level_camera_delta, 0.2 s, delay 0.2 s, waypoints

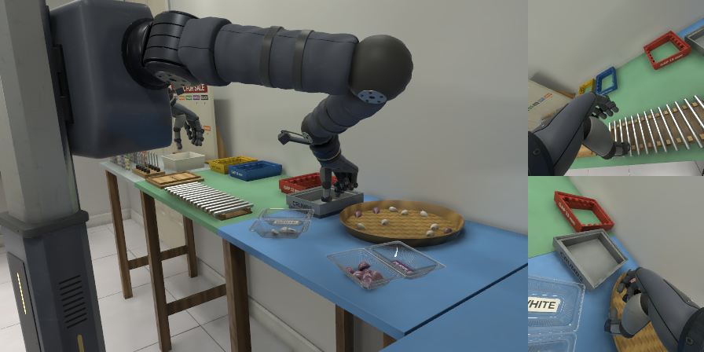R 161 293 987, 0 100 -1, 58 1 81, 18, tips 17 23 107, 17 71 107, 7 43 74, -9 40 66, -21 39 60. L -245 167 1283, 0 100 0, -65 0 -76, 60, tips 15 -10 124, 21 -84 125, 4 -84 125, -12 -85 122, -27 -87 109. Camera 352, -1 22 98, 100 5 0

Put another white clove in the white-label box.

R542500512501464501499t500500500i500499500m500500500l500500500 L501500500t500500500i500500500m500500500r500500500
